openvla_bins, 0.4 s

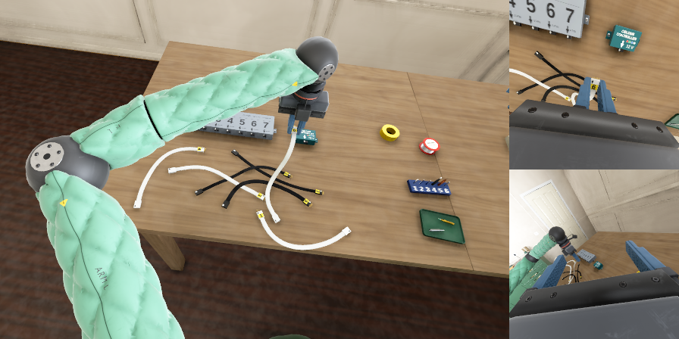R 540 -149 544, -78 -53 35, 60 -45 66, 110. L 107 -109 711, -8 54 84, 99 13 1, 14. Camera 660, 8 -54 -84

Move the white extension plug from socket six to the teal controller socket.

128 128 128 128 128 128 255 160 156 175 128 128 128 1
